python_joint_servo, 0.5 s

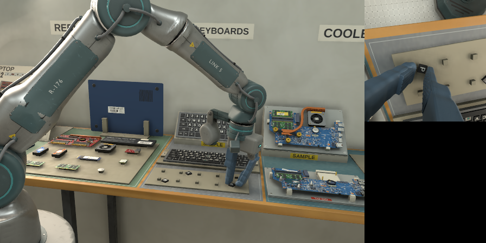R joints 30 35 92 7 56 -36, 543 -265 19, 0 12 -99, -4 99 12, 18. Torso joints 27. Base. Camera -217 -658 427, 77 58 -27, 60 -80 2
arm.servo_j([0.520, 0.610, 1.608, 0.122, 0.982, -0.633])
arm.gripper.move(0.018)
torso.move(0.027)
base.move(0.000, 0.000, 0.000)

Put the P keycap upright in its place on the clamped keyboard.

arm.servo_j([0.566, 0.626, 1.579, 0.139, 0.977, -0.464])
